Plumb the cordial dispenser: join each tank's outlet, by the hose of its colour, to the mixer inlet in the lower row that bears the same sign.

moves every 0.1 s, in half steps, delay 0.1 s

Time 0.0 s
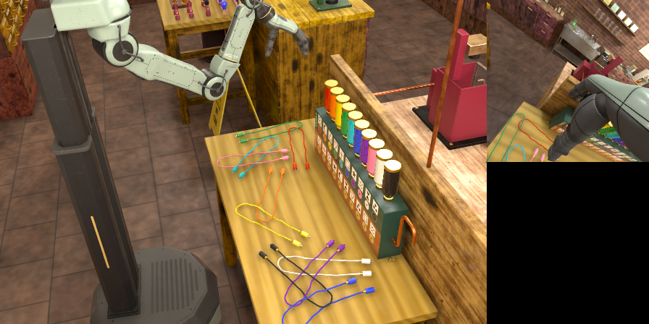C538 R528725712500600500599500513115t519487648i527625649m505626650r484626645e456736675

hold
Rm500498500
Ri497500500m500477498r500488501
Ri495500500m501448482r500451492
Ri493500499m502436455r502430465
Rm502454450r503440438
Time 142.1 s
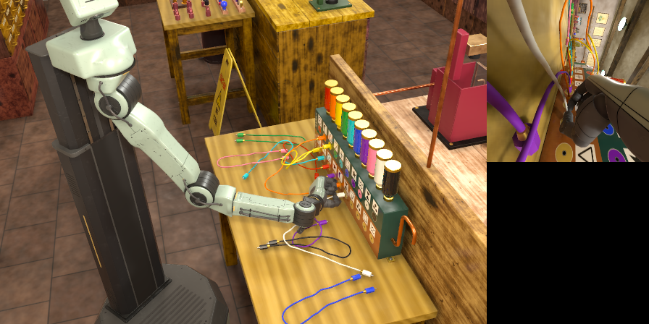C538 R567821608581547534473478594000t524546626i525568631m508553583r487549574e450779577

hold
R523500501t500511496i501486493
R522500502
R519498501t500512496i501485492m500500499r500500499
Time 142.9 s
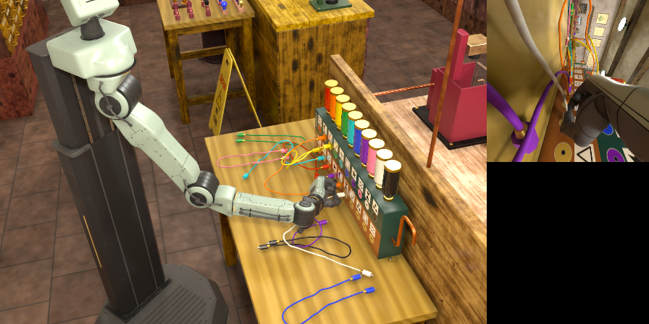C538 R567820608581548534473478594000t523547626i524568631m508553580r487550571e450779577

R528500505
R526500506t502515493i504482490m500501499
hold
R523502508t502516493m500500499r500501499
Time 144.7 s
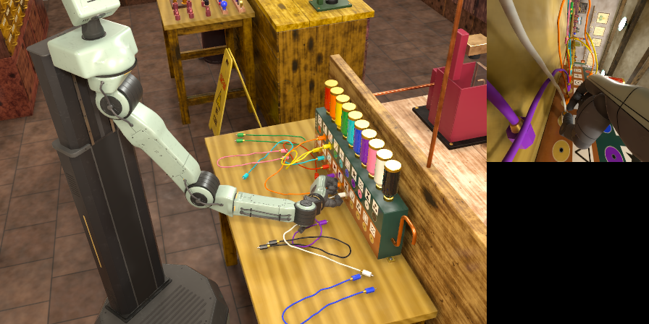C538 R568819607581547534473479594003t522541627i524573630m508553582r487550573e450779577

Rm500500505r500499505
Ri500501500m499499504
hold
Rr500500501
hold
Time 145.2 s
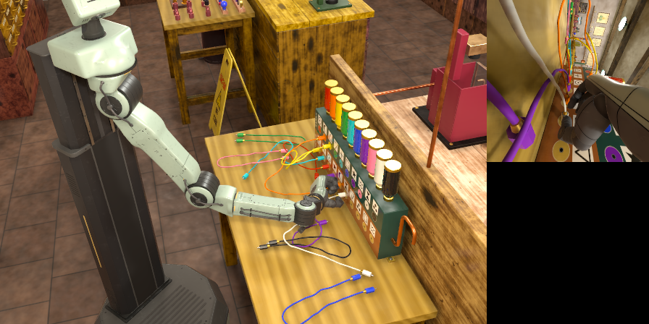C538 R568819607582547534473479594010t522536628i524577631m507552589r487548579e450779576

hold
R500496500
R500486500e500486500
R500470500e500468500
R500456500e498460501
R500450500e498462501
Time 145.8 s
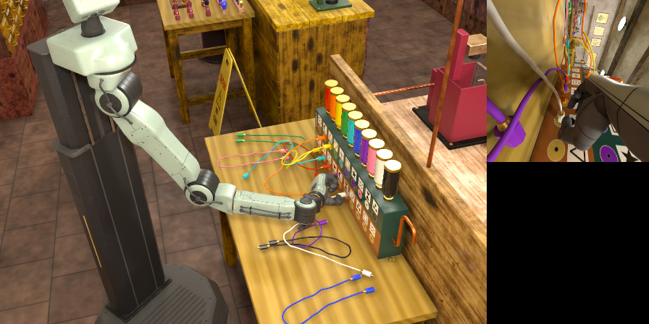C538 R568816607582547534474479594010t522536628i524577631m507552589r487548579e450776577

R500456500e498462501
R500458500e498462501
R500462500e498462501
R500462500e500462500
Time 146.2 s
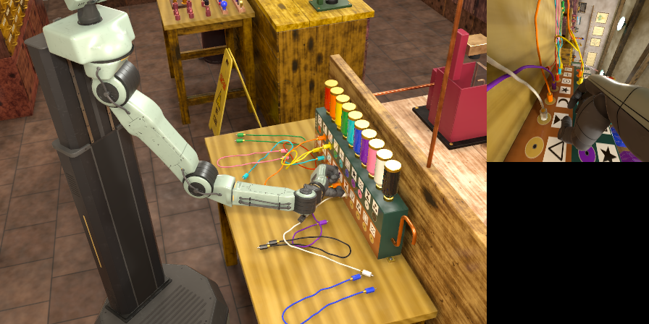C538 R568805607582547534474479594010t522536628i524577631m507552589r487548579e449767577

R500464500e500462500
R500464500e500462500
R500468500e500462500
R500478500e502462499
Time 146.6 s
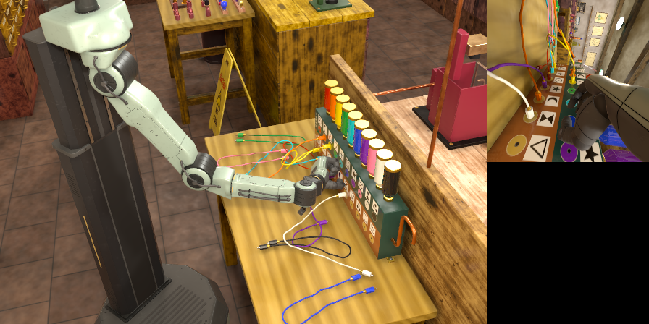C538 R568797607582547534474479594010t522536628i524577631m507552589r487548579e449759577

hold
hold
hold
hold
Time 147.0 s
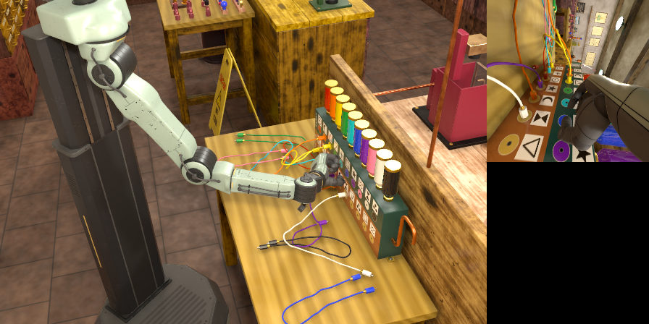C538 R568795607582547534474479594010t522536628i524577631m507552589r487548579e450754576

hold
R484500495
R470502487498500501500t500498500i500502500
R461504476495498507500
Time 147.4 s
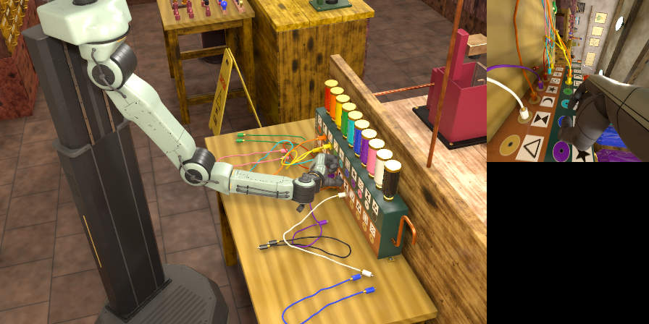C538 R566795607581548534474479594010t522536628i524577631m507552589r487548579e448755577

R457506469493498516500
R455510461489498525500
R455514456485496531500
R457514453486496533500
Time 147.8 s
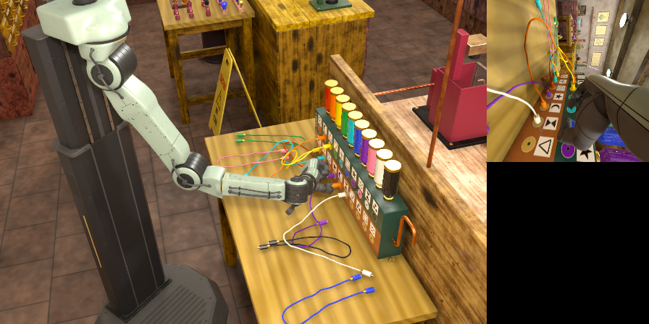C538 R556797599573561531475482595012t522534628i524579631m507552589r487548579e442758575

R459516452487496535500
R459516452486498536500
R459518452486498536500
R461518451486498536500
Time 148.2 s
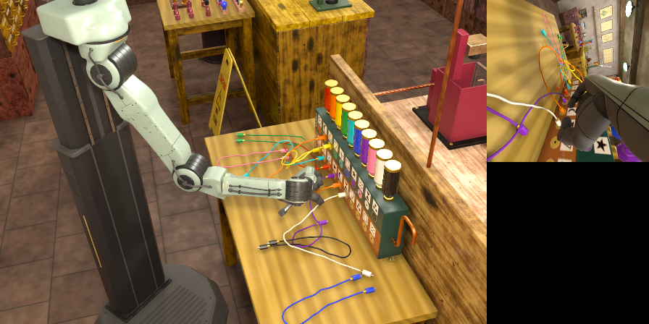C538 R545802588555580525477486596012t522534628i524579631m507552589r487548579e444757572

R461520451486498536500
R459522452487498537500
R459522452487498537500
R460522454487498537500
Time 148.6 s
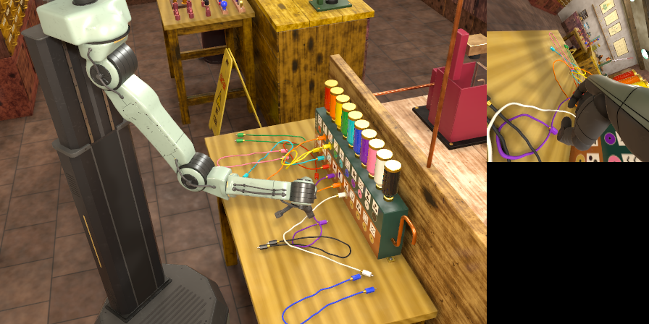C538 R535807577531594517479490597012t522534628i524579631m507552589r487548579e448754569

R459524456487500535500
R458526457487500535500
R458528457487500535500
R457528460487502537500
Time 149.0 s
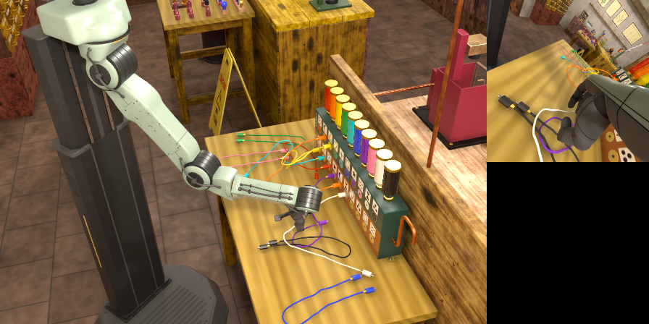C538 R525813566505600508481493598012t522534628i524579631m507552589r487548579e453750565

R454530464487502537500
R459528472487502535500
R463526479489502534500
R472520486491500528500
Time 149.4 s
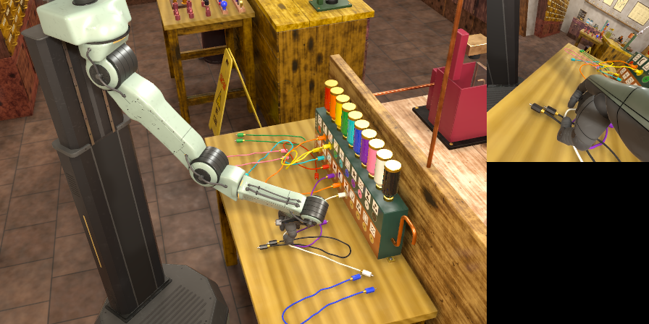C538 R514820559478598499484498599012t522534628i524579631m507552589r487548579e459744562

R482514492493500520500
R490508499495502512500
R496504500
R499502498498500501500
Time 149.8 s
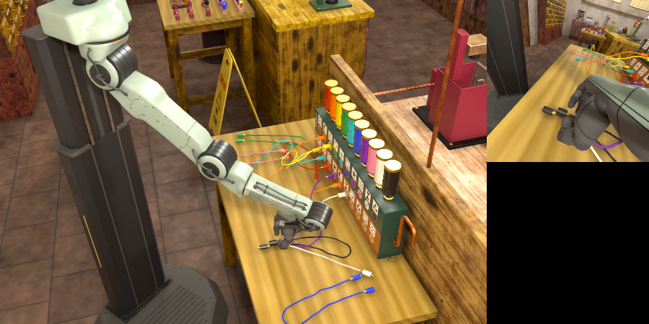C538 R510823557465593495485500599012t522534628i524579631m507552589r487548579e466737560

hold
hold
hold
R492508514496500500500
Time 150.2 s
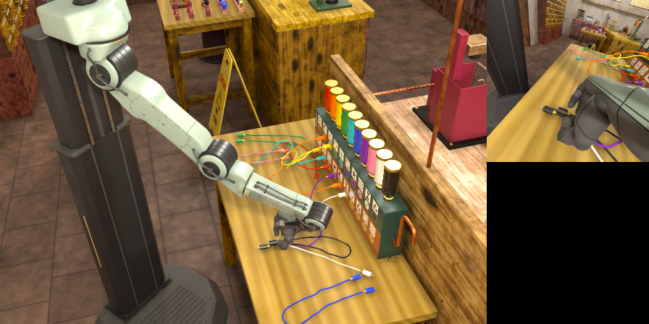C538 R510823557465593494484500599012t522534628i524579631m507552589r487548579e467736560

R483516528490502499500
R483522528490502499500
R489524518495500498500
R497526506
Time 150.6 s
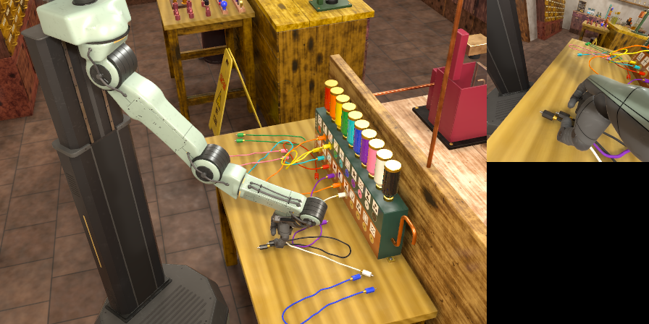C538 R507826561465593489485506599013t522534628i524579631m507552589r487548579e460744565

R500526500500500500500t500501500i500498500
R502520499t500505500i500495500
R500516500i500495500
R498510501i501495500
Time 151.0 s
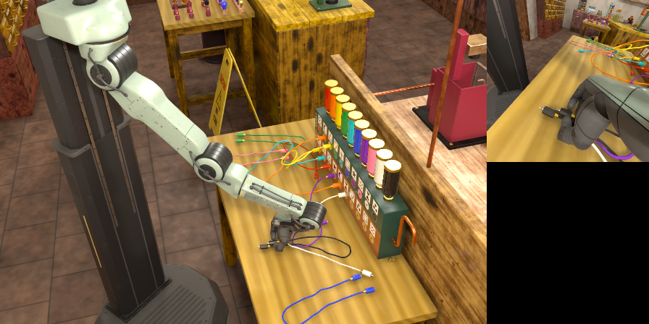C538 R507832561465593489485507599009t523536628i524576631m507552589r487548579e462742564

Rt499497501i500495500
R499506503t499497501i500495500
Ri500495500
Ri501495500
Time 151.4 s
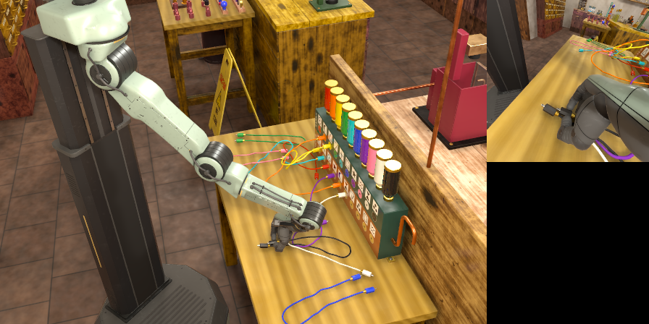C538 R507832562465593489485507599006t523536628i524571631m507552589r487548579e463741564

Ri501495500
Rt499501500i500498499
Rt500510497i502491494m501500498r500500498
R497504499t501518494i503484490m501500496r500500496
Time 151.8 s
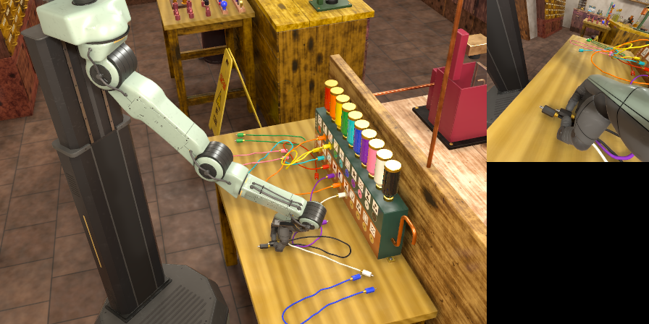C538 R507832562465593488485507599005t524536627i525567631m507552589r487548579e463741564

Rt501521491i504482488
Rt501521491i503482489m500500496r500500496
Ri504481488m500500496r500500497
R497502504m500500496r500500497
